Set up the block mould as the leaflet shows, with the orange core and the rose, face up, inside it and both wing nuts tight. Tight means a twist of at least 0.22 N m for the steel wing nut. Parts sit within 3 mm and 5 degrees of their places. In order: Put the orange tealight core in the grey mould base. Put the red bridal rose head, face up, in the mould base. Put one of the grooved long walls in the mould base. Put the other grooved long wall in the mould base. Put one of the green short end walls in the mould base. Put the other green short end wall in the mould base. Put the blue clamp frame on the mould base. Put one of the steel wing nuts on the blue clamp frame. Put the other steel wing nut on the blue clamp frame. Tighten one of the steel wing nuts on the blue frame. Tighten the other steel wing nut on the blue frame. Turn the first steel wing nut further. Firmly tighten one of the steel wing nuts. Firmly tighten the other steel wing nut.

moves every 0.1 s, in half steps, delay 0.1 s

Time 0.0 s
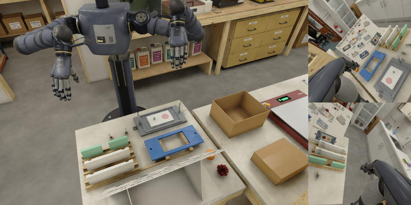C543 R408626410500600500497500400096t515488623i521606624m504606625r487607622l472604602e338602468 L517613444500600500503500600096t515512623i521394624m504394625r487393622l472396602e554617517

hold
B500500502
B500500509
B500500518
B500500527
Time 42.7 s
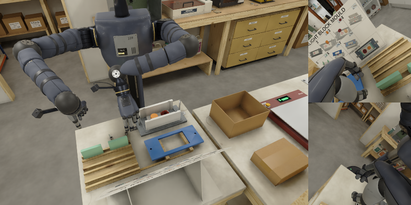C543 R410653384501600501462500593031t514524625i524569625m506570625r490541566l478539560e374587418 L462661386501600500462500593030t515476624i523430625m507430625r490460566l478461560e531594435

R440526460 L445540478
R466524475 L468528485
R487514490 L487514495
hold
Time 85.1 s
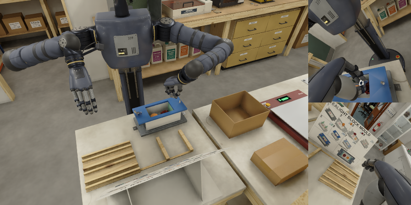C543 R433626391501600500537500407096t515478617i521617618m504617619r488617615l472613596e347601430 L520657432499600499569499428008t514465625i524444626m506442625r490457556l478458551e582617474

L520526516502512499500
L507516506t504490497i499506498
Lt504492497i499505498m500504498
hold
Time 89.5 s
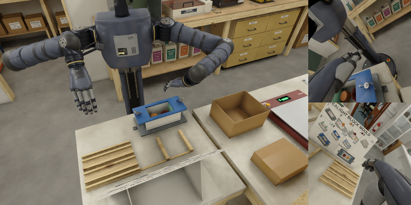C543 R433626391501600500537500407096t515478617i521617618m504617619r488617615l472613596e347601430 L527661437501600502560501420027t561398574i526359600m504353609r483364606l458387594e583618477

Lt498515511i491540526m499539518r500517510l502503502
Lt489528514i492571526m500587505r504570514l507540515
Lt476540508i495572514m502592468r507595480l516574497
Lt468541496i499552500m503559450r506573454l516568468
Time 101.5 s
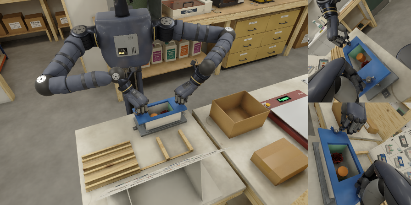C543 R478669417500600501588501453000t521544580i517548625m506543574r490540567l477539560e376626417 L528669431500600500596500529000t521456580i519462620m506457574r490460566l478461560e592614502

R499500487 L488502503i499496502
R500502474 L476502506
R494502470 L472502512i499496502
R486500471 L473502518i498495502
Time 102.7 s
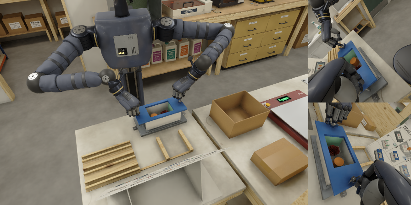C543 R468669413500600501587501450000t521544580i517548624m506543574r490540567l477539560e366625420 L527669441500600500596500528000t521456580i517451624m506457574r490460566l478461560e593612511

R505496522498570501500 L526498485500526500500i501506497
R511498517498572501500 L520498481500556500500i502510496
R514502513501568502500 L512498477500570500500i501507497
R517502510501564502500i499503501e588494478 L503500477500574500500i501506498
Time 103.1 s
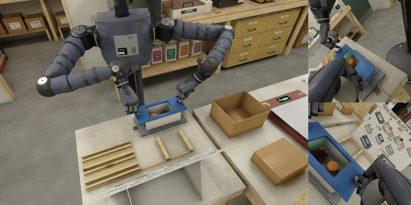C543 R469669418500600501552501415000t521544580i517548624m506543574r490540567l477539560e376629418 L531669439500600500600500502000t521456580i519460621m506457574r490460566l478461560e592613507

R521500509501562502500e591464474 L496500480502572499500e481514415
R523500508499560503500e592446476 L492500482499568498500i500501500
R521500504499556503500i500502501e584448484 L489500483499566498500i499497501
R519500499501552502500e575454492 L487500486502564499500i499495502
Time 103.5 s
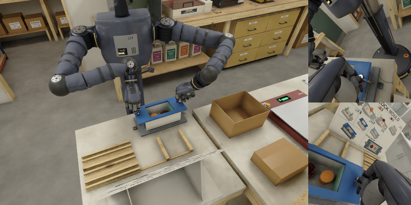C543 R473669420500600501509501400000t521544580i517550625m506543574r490540567l477539560e394624413 L531669434500600499587500451000t521457580i518458622m506457574r490460566l478461560e589617489

R518500497500544500500i500499500e559464497 L486500487502558499500i499495502
R516500496500536500500i501496499e550470501 L485500489500552500500i499496502
R510500498501524502500i501495498e533482501 L486500493499546498500
L490500496499538498500
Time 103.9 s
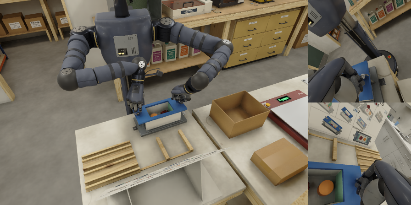C543 R476669419500600501478501402000t521544580i517548625m506543574r490540567l477539560e407616412 L528669432500600500559500420000t521456580i517453624m506457574r490460566l478461560e582619475

Ri500499500 L493500499500524500500
Ri499502501
hold
hold
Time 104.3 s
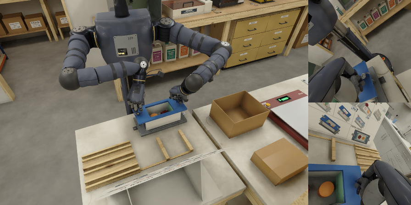C543 R476669419500600501476501403000t521544580i517547624m506543574r490540567l477539560e409615412 L526669431500600500547500412000t521456580i517453624m506457574r490460566l478461560e580620471

R502498499500510500500i500501500e511484500 L503500501500510500500
R503494497500518500500e520470500 L504496500500518500500
R503480497500520500500e518460501 L507480501500520500500e499476492
R501462497500516500500e515450500 L505462502500516500500e501460493
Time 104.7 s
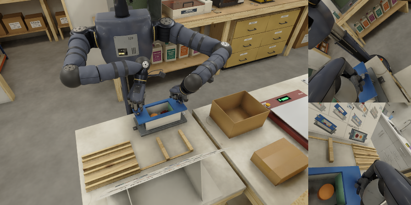C543 R477668419500600501468501405000t521544580i518546624m506543574r490540567l477539560e411612412 L527668431500600500539500408000t521456580i517453624m506457574r490460566l478461560e579620470

R500454500i500502501e510442502 L503454501e502456495
R501458502500502500500e503442503 L501458502e500462496
R500476500e502462504 L500474500500502500500e500476500
R500492500e501486502
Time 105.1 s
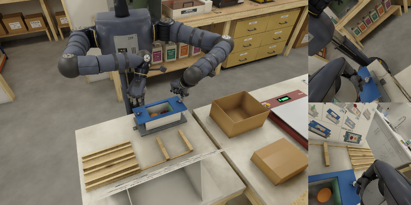C543 R477659419500600501463501407000t521544580i518547624m506543574r490540567l477539560e413600412 L528659432500600500534500406000t521456580i517453624m506457574r490460566l478461560e579611469

hold
hold
R498500496500490500500e494484500 L499500503500490500500
R496500495500476500500e481464501 L499500507500478500500
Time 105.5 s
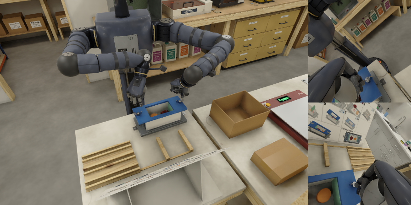C543 R477659418500600501464501407000t521544580i518548625m506543574r490540567l477539560e413598412 L528659432500600500534500406000t521456580i517453624m506457574r490460566l478461560e579610468

R494500492500460500500 L500502511500462500500
R493502490500444500500 L498502512500450500500
R493502488499436498500 L499502513500440500500
R492502486499432498500e420506497 L497502514500436500500
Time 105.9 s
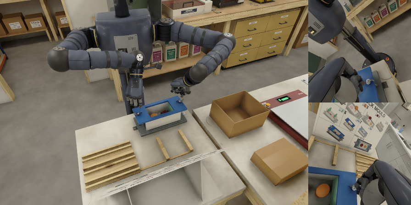C543 R476659416499600501497501400000t521544580i518548625m506543574r490540567l477539560e406593412 L528659434500600500561500421000t521456580i517453624m506457574r490460566l478461560e583610474

R492502486499430498500e416512501 L498502516500436500500
R492502486500430500500 L498504516500434500500
R492504486500430500500 L500504515500434500500
R492504486499430498500 L500504515498436501500
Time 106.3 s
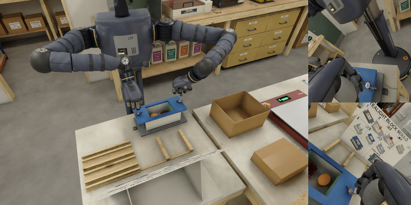C543 R474660413499600500548501412000t521544580i518548625m506543574r490540567l477539560e389594413 L527660437501600500592499460000t521456580i517453624m506457574r490460566l478461560e589610488

R493506488501434497500 L500506515499438503500
R493506488501440497500 L499506513501444502500
R495506489499454498500 L499506509500458500500
R496506491499468498500 L500506506500474500500
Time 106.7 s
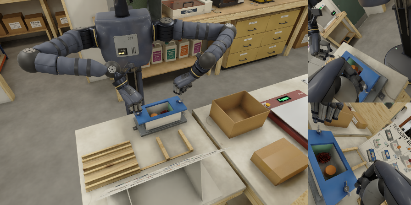C543 R473661411500600500583500444000t521544580i518548625m506543574r490540567l477539560e375595416 L527661440500600500600500503000t521456580i517453624m506457574r490460566l478461560e592610503

R498504494502484499500 L500504504500488500500
L500502500500496500500
R500500500500500500500 L500500500
hold
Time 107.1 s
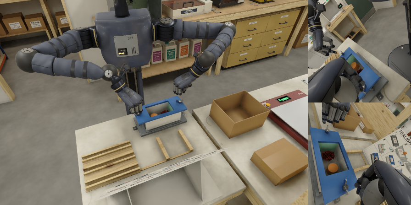C543 R473662410500600500588500453000t521544580i518548625m506543574r490540567l477539560e372595416 L527662440500600500599499512000t521456580i517453624m506457574r490460566l478461560e593610507

hold
hold
R500520500 L499520503498500501500
R500538500 L499538503
R500538500503502501500 L499538503
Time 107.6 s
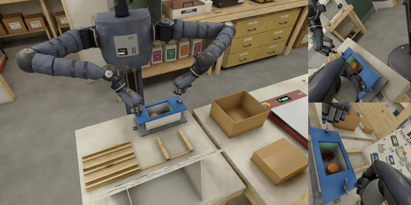C543 R473663410500600500588500453000t521544580i518548625m506543574r490540567l477539560e372596416 L527663441500600500599500512000t521456580i517453624m506457574r490460566l478461560e593610507

R498528501 L500526500e502496499
R489516505500500500500 L506514500
R479504511 L512504497
R479498517 L514500496
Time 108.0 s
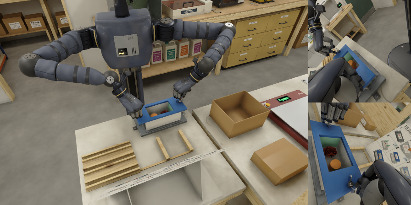C543 R472670410500600501588501452000t521544580i518548625m506543574r490540567l477539560e372600416 L528670441500600500599500512000t521456580i517453624m506457574r490460566l478461560e593610507

R486498523500504500500 L513496490500506500500
R494498526501530502500 L513496484500534500500
R499498529501558502500i500498499e536512487 L512498477500562500500
R506498526500570500500i500497499e557512480 L505500476500574500500
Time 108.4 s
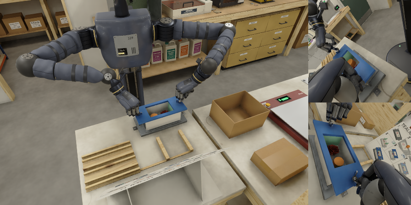C543 R468669414499600501583501444000t521544580i517550625m506543574r490540567l477539560e370601416 L531669439500600499600500501000t521456580i517453624m506457574r490460566l478461560e592610504

R511498521500570500500i500497499 L498498475499576498500
R516498517500568500500 L492498477499572498500
R520500516500566500500i500497499 L488498477497568499500i500498501
R525500513500562500500i500496499 L484498478498564501500
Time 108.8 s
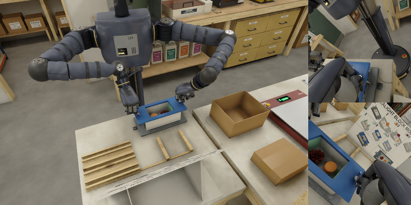C543 R469669418500600501544501410000t521544580i517549625m506543574r490540567l477539560e384604412 L531669435500600500586500448000t521456580i518454624m506457574r490460566l478461560e588613486

R528498510500558500500 L481498480498558501500i499497501e470496434
R530500505500552500500 L477500482498550501500
R531500502500548500500i501494498e579498501 L475500482496540502500i499496501
R532500499499542498500e571482503 L478498483496524502500i498495502
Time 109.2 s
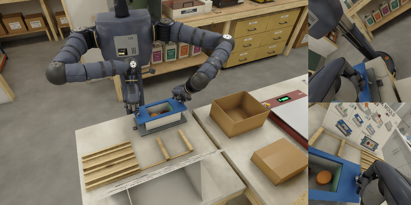C543 R472669420499600501500501400000t521544580i517550625m506543574r490540567l477539560e400608411 L529669433501600501556500417000t521456580i518455624m506457574r490460566l478461560e582613474

R533500495499532498500e559478506 Le491494484
R530500494500518496500i501492497e539486505
R527500493500504496500i501491497e523492503 Li498494502
Ri501491497 Li497492502e495504493
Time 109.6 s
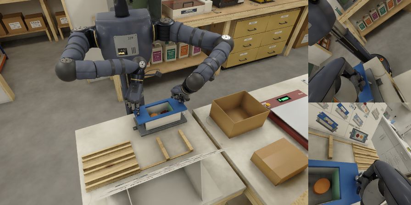C543 R473669420498600500475500403000t521544580i516552626m506543574r490540567l477539560e409605412 L529669433502600500546499411000t521456580i518455623m506457574r490460566l478461560e581613471

Ri501492497
Ri502489496 Li497492502
R526500494500498496500i502488496 L480498484498500505500i497493502
R520500496500502496500i502488496 L488498488498504505500i496492502
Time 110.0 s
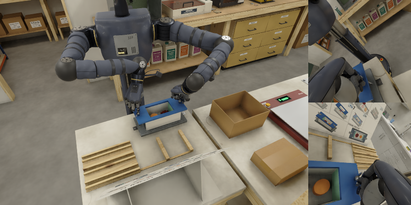C543 R473669420498600500474500403000t521544580i516552626m506543574r490540567l477539560e409604412 L529669433502600500546499411000t521456580i518455623m506457574r490460566l478461560e581613471

R514498498501508497500e516484502 L494496492498508505500
R507492501501512497500i502488496e517476504 L500488496497510503500i496491502
R500480504499514498500e510470502 L505474502499508503500
R495452504499510498500i502489496e502444506 L504446516i496492502
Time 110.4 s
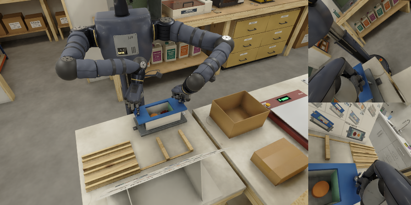C543 R473669420499600501468500405000t521544580i517548625m506543574r490540567l477539560e410602412 L530669433501600500542499409000t521456580i517452624m506457574r490460566l478461560e581613471

R489428505500504500500e492404512 L504424529500502500500
R473416509i500501500e477382523 L504418555i500501500
R461412510i499505502e462392527 L504420572i501506498
R463428509i499505502e458430520 L504436566
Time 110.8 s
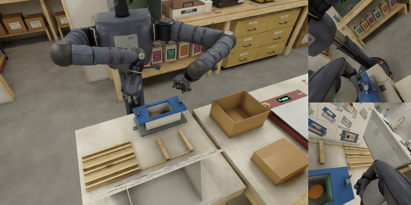C543 R470656421500600500464500407000t521543580i518543623m506543574r490540567l477539560e409584414 L531654439500600499539500408000t521456580i516446626m506457574r490460566l478461560e584607476

R473452507 L503458549500500500500
R487478501 L503480523i500502500
R497494497 Li500502500
hold
